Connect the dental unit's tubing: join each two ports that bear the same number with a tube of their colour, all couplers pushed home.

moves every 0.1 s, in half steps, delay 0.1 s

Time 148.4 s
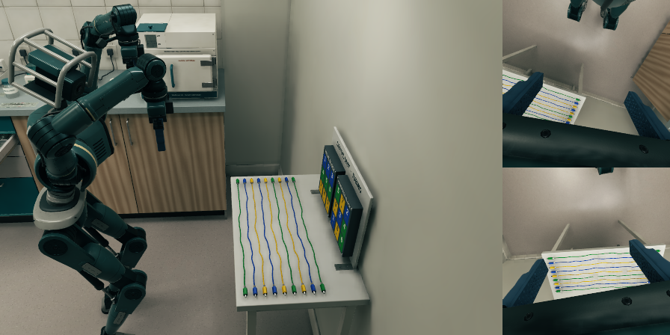C534 R440641500499600500478500598110e385615459 L406624570499600500477500597110e360599621

hold
R500494500 L500494500
R500482500e500482500 L500482500e500482500
R500464500e500464500 L500466500e500464500
R500452500e500454502 L500452500e500454498
R500448500e501454504 L500448500e501458496
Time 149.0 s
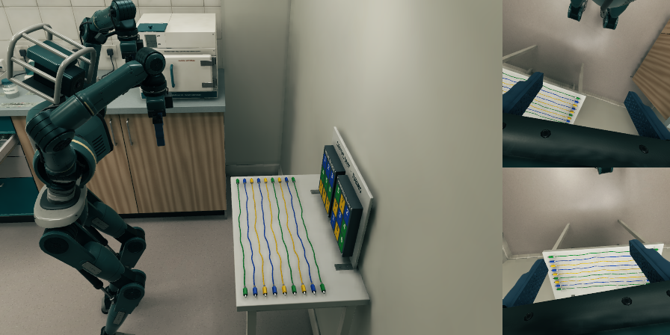C534 R440635500499600500478500598110e385611459 L406619570499600500477500597110e360595621

R500454500e500456502 L500452500e501458498
R500458500e500458500 L500456500e502458500
R500462500e500458498 L500462500e500458502
R500470500e501462494 L500472500e498458507
Re501480494 Le498474507
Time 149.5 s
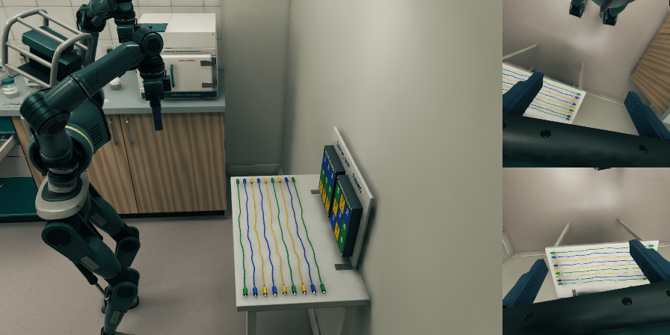C534 R440623500499600500478500598110e385599460 L406607570499600500477500597110e360584620

hold
L500500500
hold
hold
hold
L505502503
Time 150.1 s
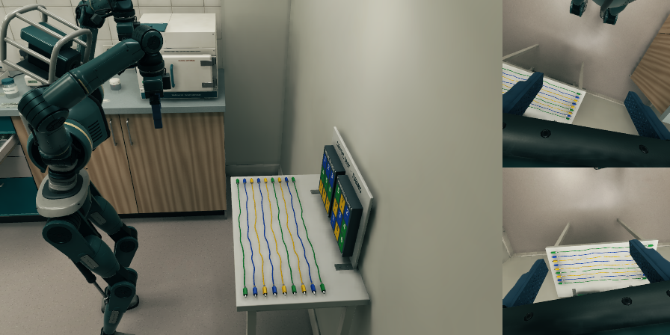C534 R440623500499600500478500598110e385597459 L406606570499600500477500597110e360580621

L511506510500498500500
L520514522e517506519
L530522532502496500500e528514530
L541530542504494499500e538520538
L549538550504494499500e541524544
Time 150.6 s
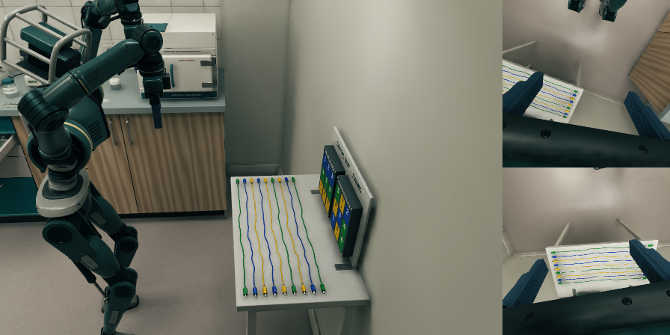C534 R440623500499600500478500598110e385597459 L411610575499600501475499597110e363582625

L555546559502492500500e546532553
L562556567503490497500e549542560
L567566574503490497500e553552565
L569576580505490495500e552560570
L570584584504488493500e547570575
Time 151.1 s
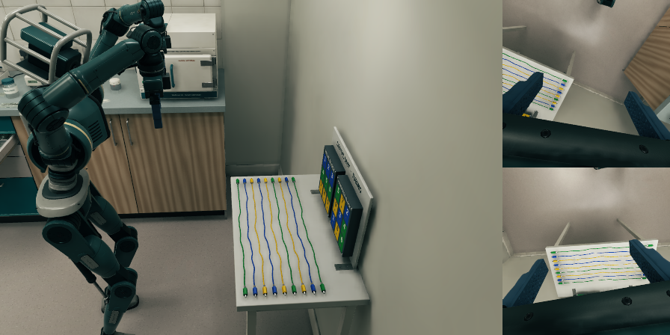C534 R440623500499600500478500598110e385597459 L428627595501600505467496594110e378595643

L568592586503486489500e543580576
L565598591505484486500e535588576
L562602594505482486500e526596574
L556606596506480484500e517602572
L546606598506478482500e506604568
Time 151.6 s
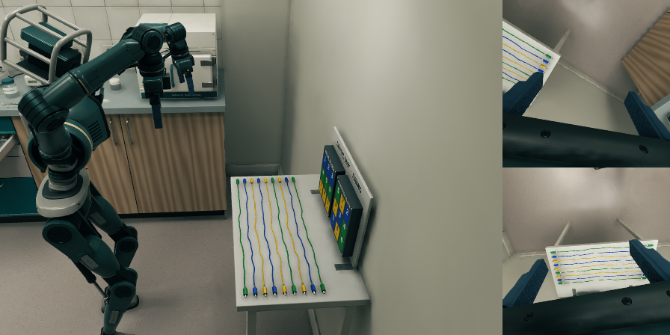C534 R440623500499600500478500598110e385597459 L444651616510599509454496589110e386614659

L538604600508478482500e493602565
L528600600510478481500e485598557
L517594597512476481500e475592551
L508586595512476481500e464584548
L502576592514478482500e462578540
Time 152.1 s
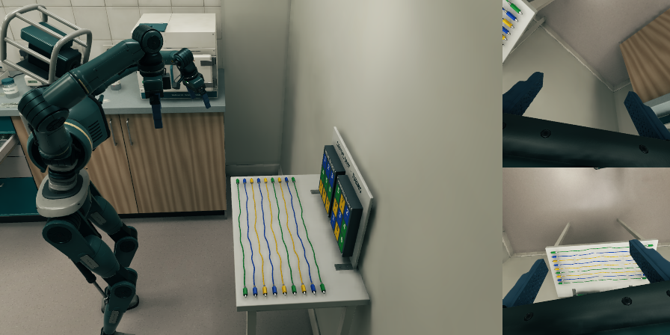C534 R440623500499600500478500598110e385597459 L451678642523595521436499577110e383640676

L494566588514480482500e459568535
Re500500502 L488556579515482484500e456558529
L484546572515484486500e457550525
L484536561514486488500e462538520
L484528551512488489500e468528514
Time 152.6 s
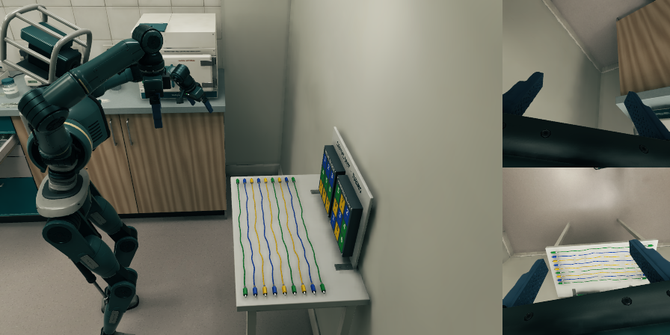C534 R440623500499600500478500598110e385597459 L448694665532586539424500565110e370660686

L487520540510490491500e474524510
L489514529509492494500
L492510518505496497500
hold
hold
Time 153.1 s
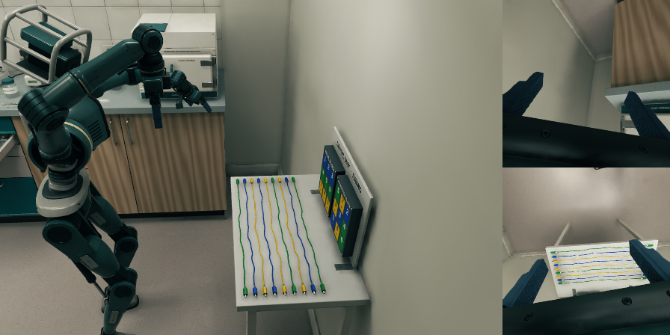C534 R440623500499600500478500598110e385597459 L446697671535582546420500560110e365663688

L500500500
R500500498
R500500492500504498500
R501502479501510498500
R502504465501518496500
R502506450502526493500
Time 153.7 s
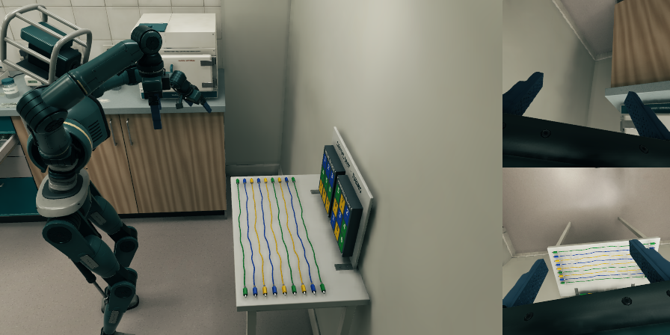C534 R440623498500600500482500598110e384598458 L446697672535582545420500560110e365663688

R501508438502532493500
R501514428504536493500
R500522422506542490500e466538455
R500530416508546490500e464546451
R500540414508548492500
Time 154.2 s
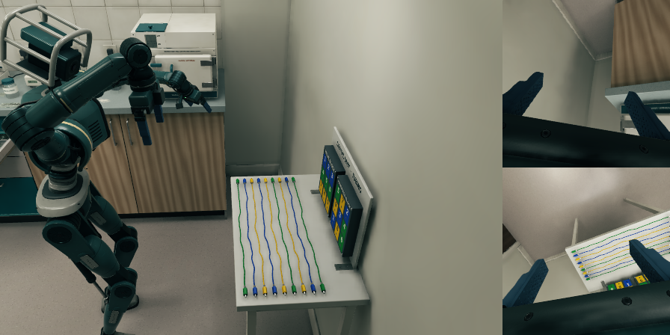C534 R440627479509600503516496599110e375608445 L446697671534582545420500560110e365663688

R501552418511550493500
R504564425511552495500
R511572436512550497500e488580460
R519582450512546497500e498586466
R526592465512540497500e509594471
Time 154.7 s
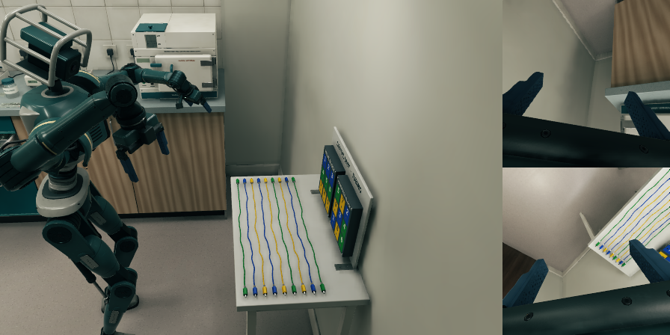C534 R441641461516599507554486583110e372624435 L446697671535582545420500560110e365663688

R535598481508532500500e522592480
R543600500504524501500e537586491
R549598515500516502500e545582499
R550592529494508501500e551574508
R551584539490500500500e555562515 Le500496502
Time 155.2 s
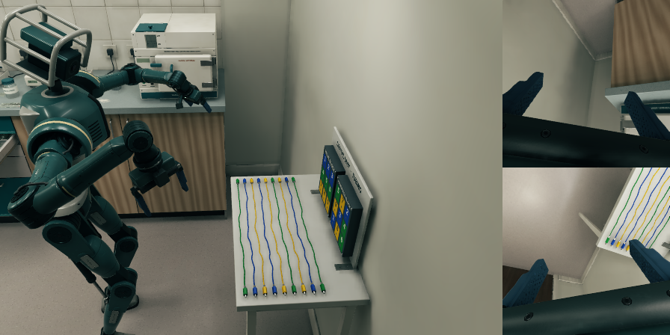C534 R451667458518598509574480564110e379648431 L445697671534582546420500560110e365663688

R553574551487494497500e559550521
R556562561484490494500e564540528
R554552569482486494500e563528530
R550540570479486491500e564518536
R548528571479484489500e560514537
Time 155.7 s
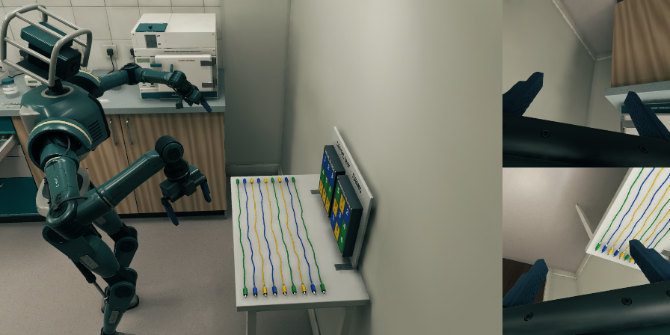C534 R465685472521598498570487570110e395661437 L446697671534582546420500560110e365663688

R544518572480484486500e556506538
R540508571480484484500e552496537
R537502567479484482500e545492534
R532496562480484484500e544492537
R528492555482486486500e537490532
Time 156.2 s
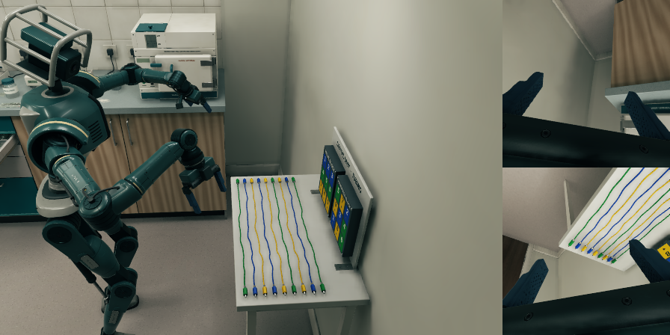C534 R477689491535592483558494581110e410662447 L446697671534582546420500560110e365663688

R522490548484488485500e529486526
R519488543487488487500e524486523
R514490534489490488500e519488520
R512492526492494492500e513488513 L500498500
R508496517494496493500
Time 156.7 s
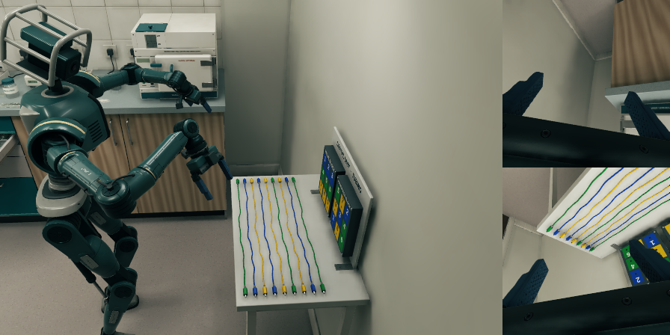C534 R482687503548584475547499588110e418658454 L446697671534582546420500560110e365662688

R504496507
R500498502
hold
hold
B501499500
B506496498
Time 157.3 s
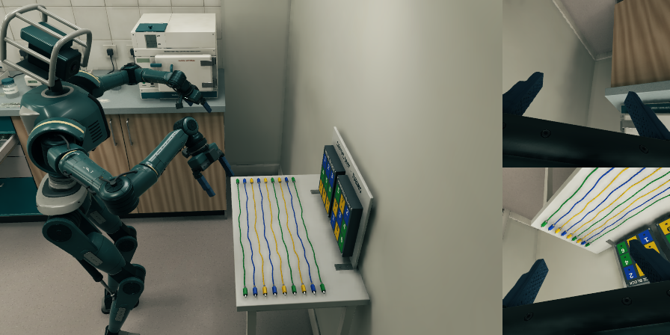C534 R484686505551582473546500589110e419657456 L445697671534582546420500560110e365663688

B514491496
B523485493
B531479491
B538474489
B544470488
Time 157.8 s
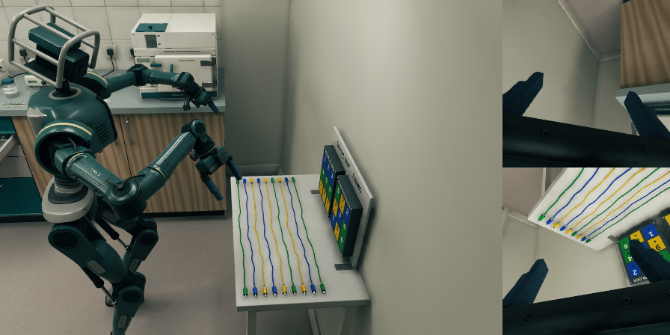C534 R492686499551582472548500588110e427657451 L457697666535582545421500562110e377663683

B549467487
B553465485
B555463484
B555462484
B555462484
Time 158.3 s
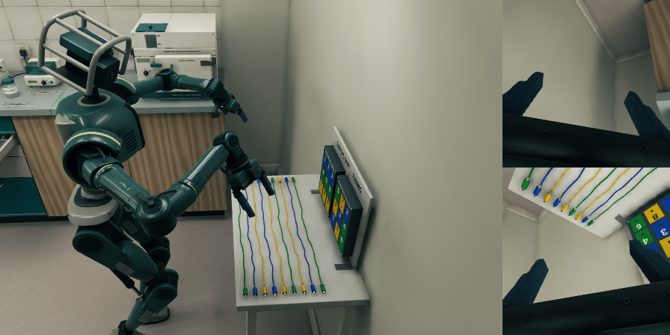C534 R518686479549582470552500585110e451657434 L492697647538582543425500566110e413663669

B554463485
B551466486
B547469487
B541472488
B535476490
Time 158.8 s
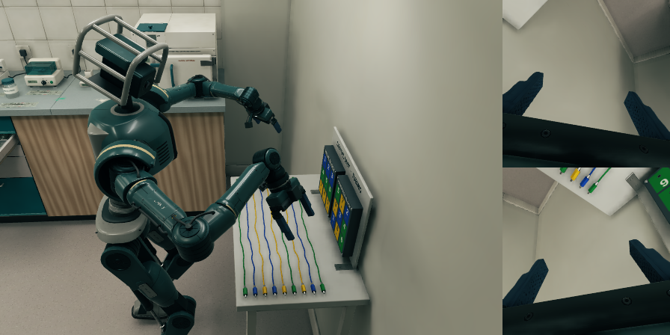C534 R545686456547582467557500582110e475657415 L528697626540582541428500570110e450663652

B528481492
B520487494
B511493496
hold
hold
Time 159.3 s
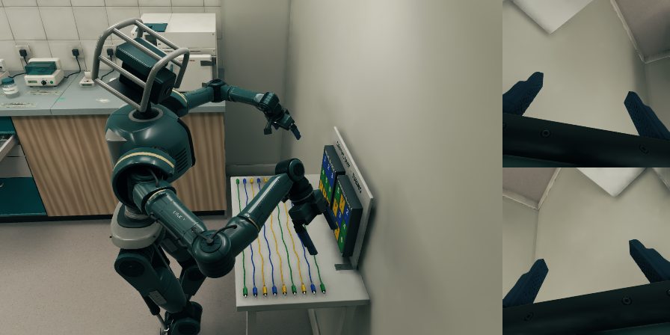C534 R558686444546582466559500581110e486657406 L545697614541582540430500572110e468663643

hold
hold
hold
E506505
E526523
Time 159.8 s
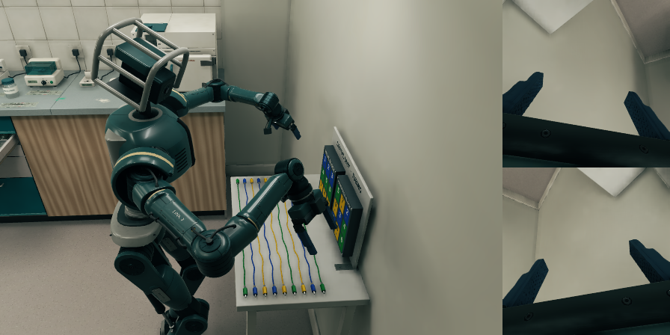C534 R557686445546582466559500581110e486657406 L545697615541582540430500572110e468663643

E556550
E583574
E593582
E579570
E550544
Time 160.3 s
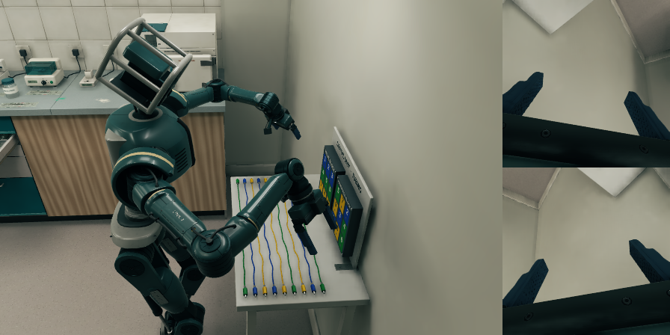C534 R557686445546582466559500581110e486657406 L545697615541582540430500572110e468663643

hold
hold
hold
hold
hold
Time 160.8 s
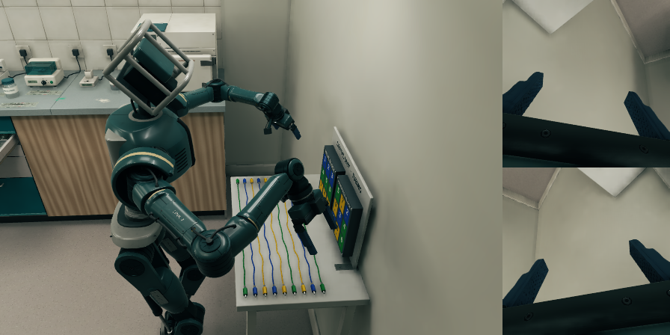C534 R557686445546582466559500581110e486657406 L545697615541582540430500572110e468663643

hold
R502518506498510500460 L502512494502490500460
R505538512496522498460 L505526488504478498460
R507556519494530498460 L509540483506470498460
R507564521494536498460e537516541 L512546479506464496460
R506570523494538496460e541508547 L510550477506462496460e549516453
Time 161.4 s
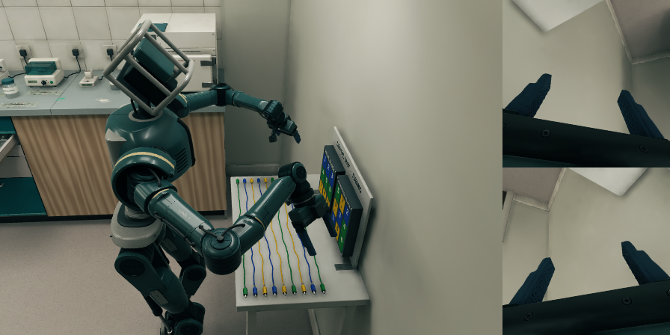C534 R558695447541580456571502570087e490660410 L546703612534580549419499559086e473665639

R506570523494538496460e542500553 L510548477508462497460e552498452
R506568523492540497460e542500557 L510548477508460499460e552490448
R506568523492540497460e542500563 L508550476506460498460e550492443
R504572524494538496466e537504567 L508552476506462496464e546498441
R502574522494538496500e533510569 L508556478508462497500e543500437
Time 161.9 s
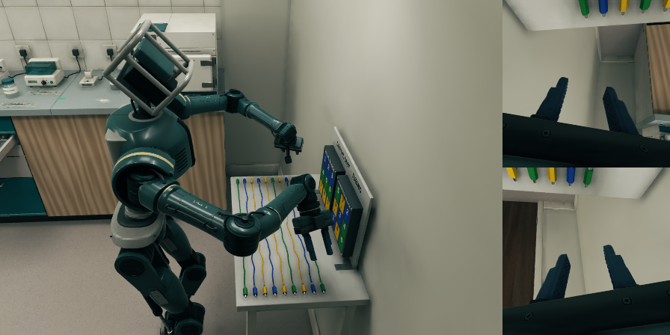C534 R560713453524575439592503540042e501661425 L549717606516575564404498526044e487666625

R503582518494538496500e527528570 L505566480508462497500e539512433
R501590514494536496500 L503574484506464496500e529530436
R499582508496528498500 L499572490504472498500
R498562504498520498500 L496560496502480498500
R498534500 L498536500
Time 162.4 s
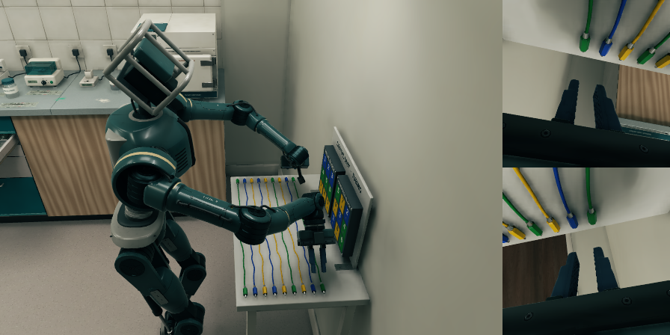C534 R560734457506571430600501510021e508669442 L549734602496571570400500495021e496671609

L500514500500498500500
R500500500500500500500
L500498500500500500500
hold
hold
L500500500
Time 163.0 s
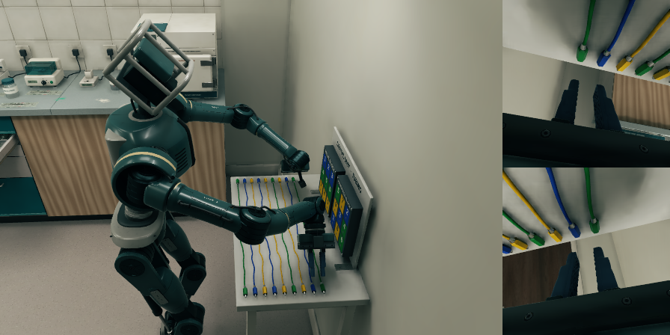C534 R560737457505571430600500507021e508672445 L549737602495571571400500493021e496674606

R508510497 L506512498
R523530492500498500500 L516530495
R527542490 L521542493
R521540491 L514542495
R510534497 L506534498
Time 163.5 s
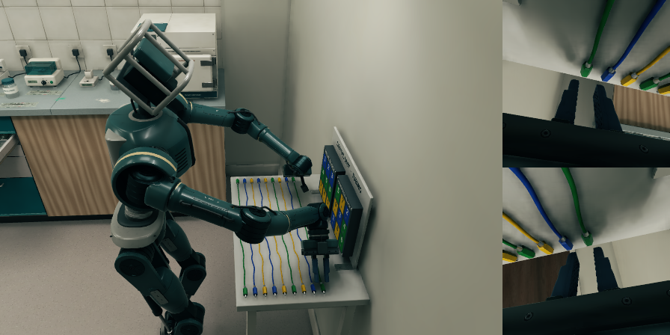C534 R564744455505571430600500507021e508676450 L553744602495571571400500493021e497677600

R502532500 L502532498
R500522500 L502524500
R500512500
hold
hold
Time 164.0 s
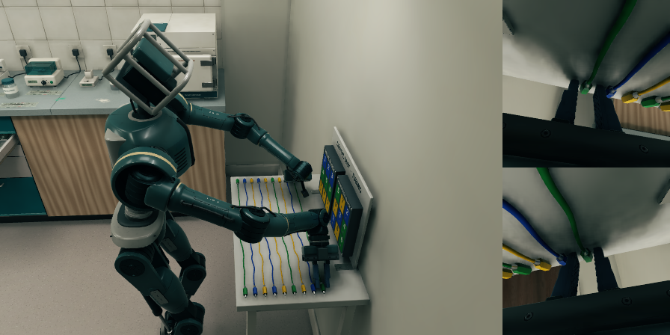C534 R564748455505571429600500508021e507678452 L553748601495571571400500493021e497680597

R502504498 L500504500
R502504498500500500479 L500504500500502500478
hold
hold
hold
hold
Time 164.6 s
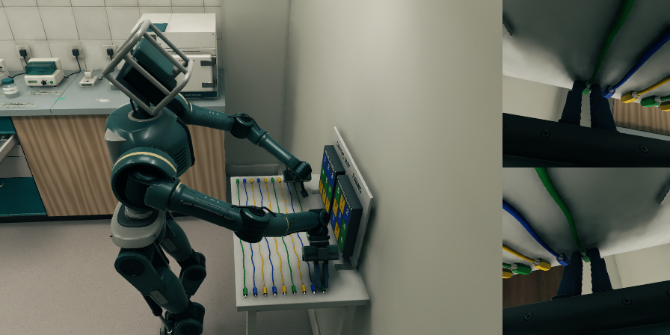C534 R564748455505570429600500508012e507678452 L553748601495570571400500493012e497680597

hold
R500474500502494500500 L500474500498504500500
R496444500502488500500 L500444498498510500500
R490414501500480500500 L496412494500522500500
R484402505498472500500 L491400487502532500500
R483404509500464500500 L487404479502536500500
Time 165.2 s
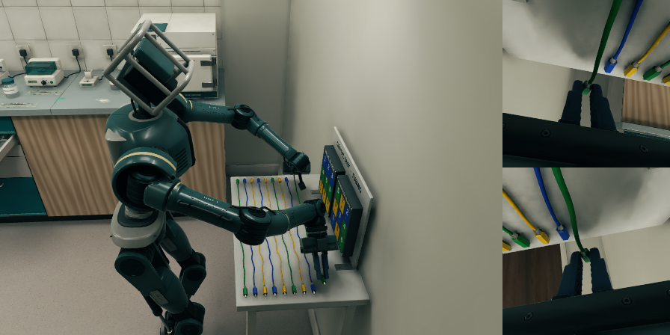C534 R563736455514571431598500519012e507672444 L552735600504571571400500505012e497673605

R481418513500462500500 L488414471500538500500
R481438519498462500500 L489432461500540500500e496444526
R480456523498462500500 L489446455500540500500
R482474527500462500500 L490462447502538500500
R486488529500462500500 L494472443500538500500
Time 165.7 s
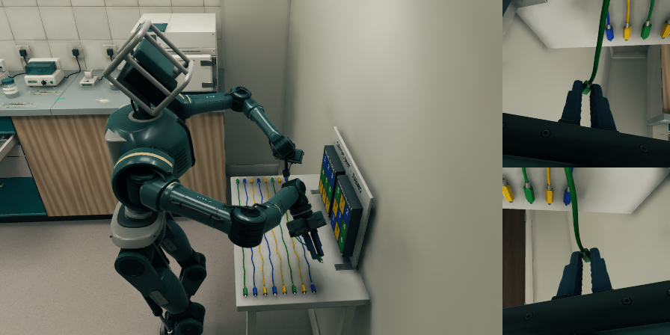C534 R558718460537571440586500552012e504659430 L549717591529571565409500540012e494659615

R488504533500460500500 L496484438500540500500
R489512535500460500500 L497494434500540500500
R491522535500460500500 L499502430500538500500
R495528538500462500500 L503506430500538500500
R501536538500462500500 L509512428500540500500
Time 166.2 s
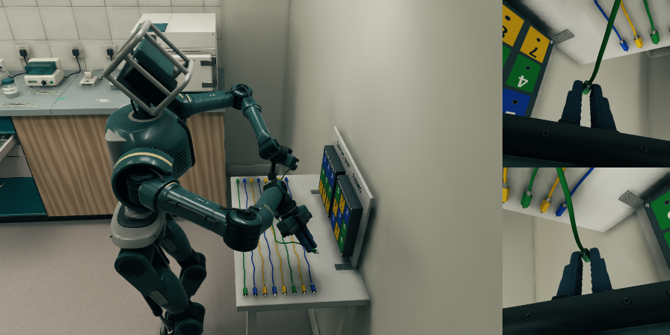C534 R555721469556571457561500579012e502658425 L548714573550571551428500570012e495655614

R507538541500460500500 L513516429500540500500
R511540541500460500500 L519518429500540500500
R517538539500460500500 L523518429500540500500
R525536540500460500500 L529518432500540500500
R531534538500460500500 L537516436500540500500
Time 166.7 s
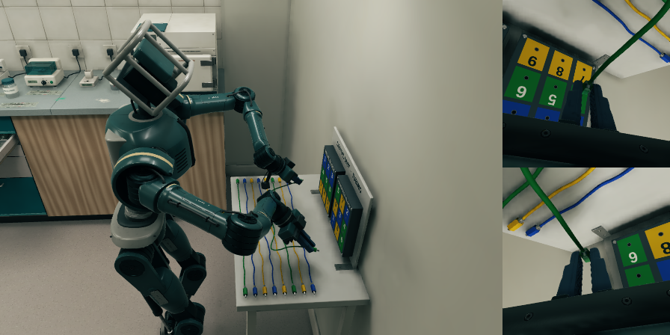C534 R558730480568571479529500596012e501661425 L553718555564571530458500591012e498656607

R539528537500462500500 L546512443500540500500
R546520533502462500500 L550510447500538500500
R544512525502468500500 L545506459498532500500
R537506517500476500500 L536502471498524500500
R521500512500488500500 L521500485500514498500
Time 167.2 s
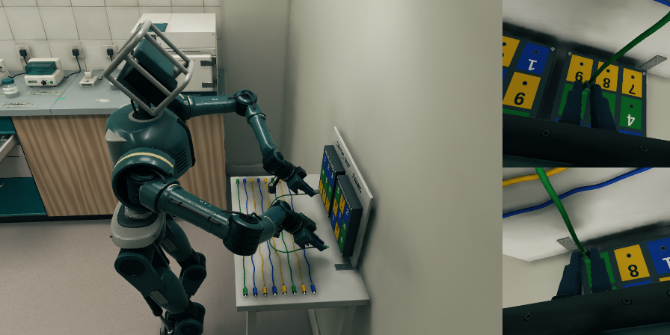C534 R569737488571571502497500600012e502662426 L565721541570571507490500599012e500657603

hold
L500500500500500500500
hold
hold
R516502501500498500500 L516502503500498502500
R532504502498498500500 L532504506502496504500
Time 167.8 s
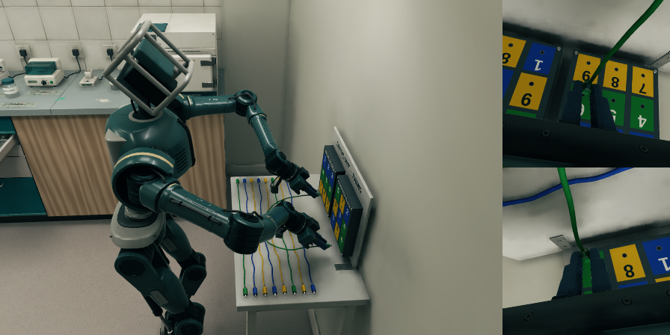C534 R571736489570571504494500600012e502662427 L566721540571571504494500600012e500657602

R534504504 L534506504
R526502504 L524502502
R518500501 L516500501
R514498501 L514500503
R514500501 L516500503
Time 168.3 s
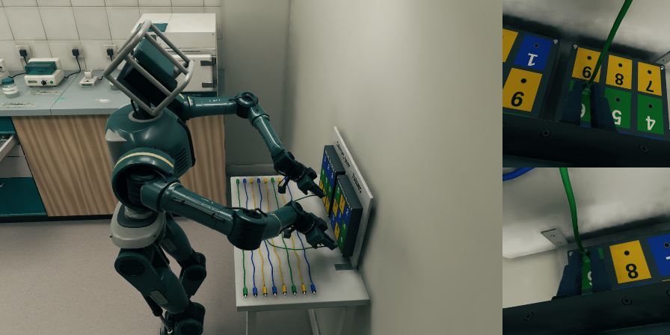C534 R578737490570571504493501600012e504662431 L573722541569572506492499600012e501658599

R516500501 L518500501
R526500500500500498500 L526500504500500498500
R536500501500500496500 L534500504500500496500
R540500501500500494500 L540500505500500494500
R546500501 L546500505
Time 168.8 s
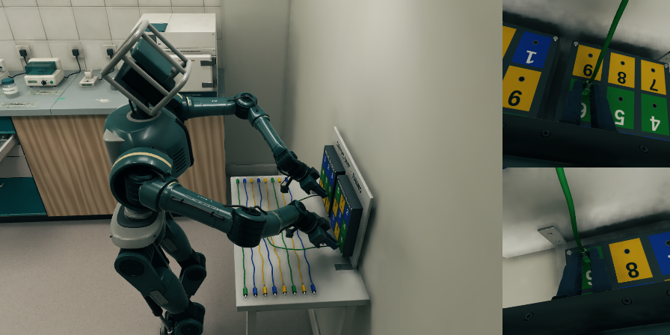C534 R579737490570572505493501600012e505663433 L575722541568573506492499600012e501658597

R546500501 L546500505
R544500499501500492500
L540500505
L536500505
R526500500 L526500504
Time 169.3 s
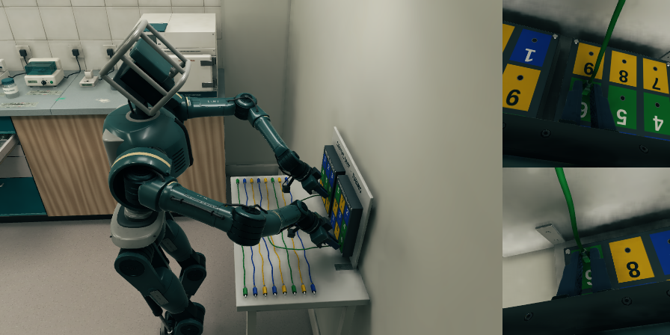C534 R581737490569572505492501600012e505663434 L577722541568573506492499600012e502658596

R514500499500500494500 L514500503
R504500498500500496500 L504500502500500496500
R498500498500500498500 L498500502
R496500498 L496500502
hold
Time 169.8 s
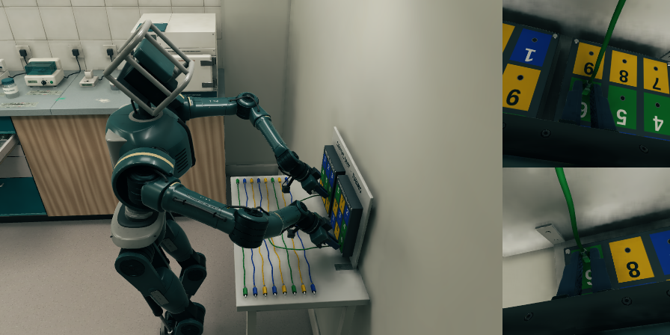C534 R581737490570571505492501600012e505663432 L576722541569572506493499600012e502658598

hold
R496500498500500500510 L496500502500498500510
R496500498500500500509 L496500502500498500509
hold
hold
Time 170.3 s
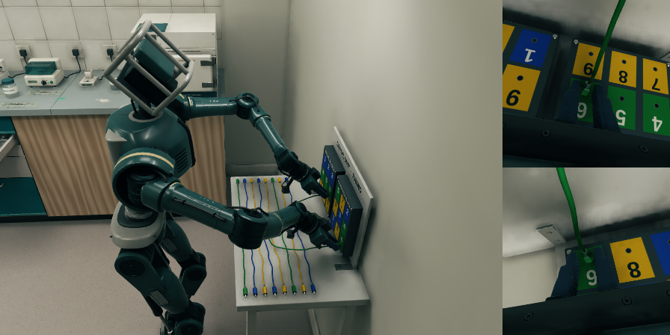C534 R580737490570571505492501600021e505663431 L576722541569572506492499600021e501658598

R498498500 L498498500
R480484499 L480484499
R458470495500504500500 L460470499500498500500
R441470486500514500500 L441472514500486500500
R434480475500526500500 L430482531500472500500
